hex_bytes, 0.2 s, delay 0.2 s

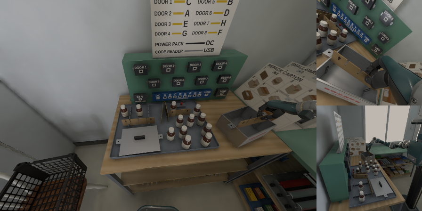R 542 425 361, -5 99 11, -30 -12 95, 0, tips 15 40 124, 24 53 125, 6 52 125, -10 43 56, -22 42 51. Base. Camera 580, 0 69 73, 100 0 0

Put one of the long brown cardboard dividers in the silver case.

8067F887D7FE80B7CBFFF800800800800800800800800800800800800800800800800800800
